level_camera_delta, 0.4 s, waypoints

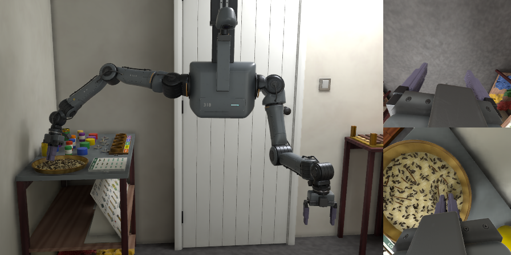R -723 557 2005, -13 94 -32, -92 0 39, 9. L 515 677 1516, 0 100 0, -100 0 4, 94. Base. Camera 1439, 0 19 98, 100 -1 0

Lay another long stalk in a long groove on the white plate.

R500511501500497500491 L500500500 B500500500
